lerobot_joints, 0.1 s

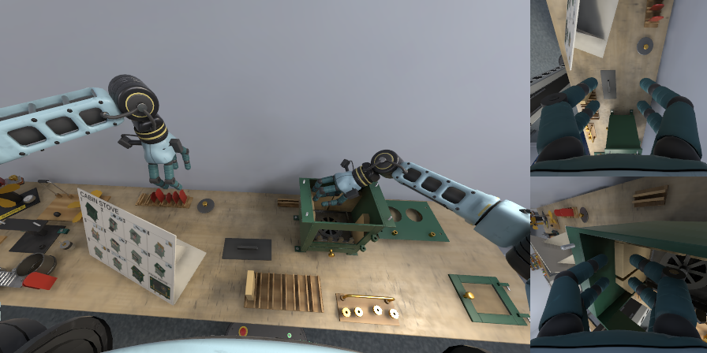R joints 61 52 -79 84 -66 59 -75, 505 -160 244, 0 66 -75, 0 -75 -66, 27, tips 19 -22 131, 19 22 131, -19 22 130, -19 -22 131. L joints 107 62 -104 109 -83 88 45, 455 269 386, 0 0 -100, 100 0 0, 55, tips 18 36 131, 19 -35 131, -19 -36 131, -19 36 131. Torso joints 849. Base. Camera 132 5 785, 64 4 -77, 6 -100 0
{"right_j1.pos": 61.3, "right_j2.pos": 52.5, "right_j3.pos": -78.9, "right_j4.pos": 84.0, "right_j5.pos": -65.5, "right_j6.pos": 59.1, "right_j7.pos": -74.7, "right_grip.pos": 25, "right_thumb_x.pos": 18.8, "right_thumb_y.pos": -21.5, "right_thumb_z.pos": 131.0, "right_index_x.pos": 18.6, "right_index_y.pos": 22.1, "right_index_z.pos": 130.9, "right_middle_x.pos": -18.6, "right_middle_y.pos": 21.8, "right_middle_z.pos": 130.5, "right_ring_x.pos": -18.6, "right_ring_y.pos": -21.8, "right_ring_z.pos": 130.8, "left_j1.pos": 106.6, "left_j2.pos": 62.2, "left_j3.pos": -104.2, "left_j4.pos": 108.8, "left_j5.pos": -82.6, "left_j6.pos": 88.1, "left_j7.pos": 45.3, "left_grip.pos": 49, "left_thumb_x.pos": 18.5, "left_thumb_y.pos": 35.6, "left_thumb_z.pos": 131.4, "left_index_x.pos": 18.6, "left_index_y.pos": -35.4, "left_index_z.pos": 131.1, "left_middle_x.pos": -18.6, "left_middle_y.pos": -36.1, "left_middle_z.pos": 131.3, "left_ring_x.pos": -18.6, "left_ring_y.pos": 35.9, "left_ring_z.pos": 131.4, "t1.pos": 848.9, "forward.pos": 0.0, "left.pos": 0.0, "turn_left.pos": 0.0}

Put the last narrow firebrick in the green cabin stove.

{"right_j1.pos": 69.4, "right_j2.pos": 54.1, "right_j3.pos": -80.9, "right_j4.pos": 90.3, "right_j5.pos": -73.3, "right_j6.pos": 64.8, "right_j7.pos": -62.7, "right_grip.pos": 24, "right_thumb_x.pos": 18.8, "right_thumb_y.pos": -21.4, "right_thumb_z.pos": 131.0, "right_index_x.pos": 18.6, "right_index_y.pos": 21.8, "right_index_z.pos": 130.8, "right_middle_x.pos": -18.6, "right_middle_y.pos": 21.5, "right_middle_z.pos": 130.4, "right_ring_x.pos": -18.6, "right_ring_y.pos": -21.8, "right_ring_z.pos": 130.8, "left_j1.pos": 106.6, "left_j2.pos": 62.2, "left_j3.pos": -104.2, "left_j4.pos": 108.7, "left_j5.pos": -82.6, "left_j6.pos": 88.1, "left_j7.pos": 45.2, "left_grip.pos": 49, "left_thumb_x.pos": 18.4, "left_thumb_y.pos": 35.4, "left_thumb_z.pos": 131.4, "left_index_x.pos": 18.6, "left_index_y.pos": -35.1, "left_index_z.pos": 131.1, "left_middle_x.pos": -18.6, "left_middle_y.pos": -36.2, "left_middle_z.pos": 131.2, "left_ring_x.pos": -18.6, "left_ring_y.pos": 36.0, "left_ring_z.pos": 131.3, "t1.pos": 848.9, "forward.pos": -0.1, "left.pos": -0.1, "turn_left.pos": 0.0}
